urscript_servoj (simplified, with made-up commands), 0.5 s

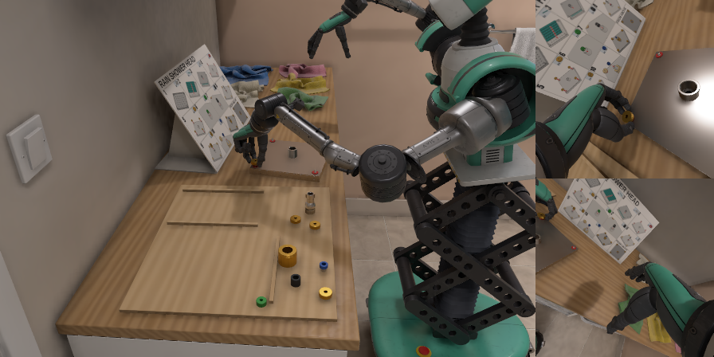R joints 75 99 -35 131 -88 80 -143, 399 -327 239, 0 0 -100, 100 0 0, 96, tips 15 -12 123, 21 106 124, 4 106 125, -13 107 122, -28 104 102. L joints 71 28 -57 83 66 -68 -4, 607 43 39, 0 0 -100, -66 75 0, 23, tips 15 -28 124, 24 -66 125, 6 -66 125, -9 -40 62, -21 -40 56. Torso joints 211. Base. Camera 446 1185 625, 10 -87 -49, -100 -10 -3
right: servoj([1.3076, 1.7253, -0.6091, 2.2931, -1.5348, 1.4026, -2.5018])
right: rq_move(0)
right: set_thumb([0.015, -0.012, 0.123])
right: set_index([0.021, 0.106, 0.124])
right: set_middle([0.004, 0.106, 0.125])
right: set_ring([-0.013, 0.107, 0.122])
right: set_little([-0.028, 0.104, 0.102])
left: servoj([1.2454, 0.4916, -0.9875, 1.4559, 1.1438, -1.1810, -0.0769])
left: rq_move(195)
left: set_thumb([0.015, -0.028, 0.124])
left: set_index([0.024, -0.066, 0.125])
left: set_middle([0.006, -0.066, 0.125])
left: set_ring([-0.009, -0.040, 0.062])
left: set_little([-0.021, -0.040, 0.056])
set_torso([0.211])
set_base([0.000, 0.000, 0.0000])

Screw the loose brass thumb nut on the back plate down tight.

right: servoj([1.3077, 1.7256, -0.6094, 2.2922, -1.5350, 1.4021, -2.5029])
left: servoj([1.2254, 0.3161, -1.0403, 1.5419, 0.4447, -1.6300, 1.1534])
left: rq_move(198)
left: set_thumb([0.015, -0.029, 0.124])
left: set_index([0.023, -0.063, 0.125])
left: set_middle([0.006, -0.063, 0.124])
left: set_ring([-0.010, -0.040, 0.066])
left: set_little([-0.021, -0.039, 0.059])
set_base([0.000, 0.000, 0.0002])
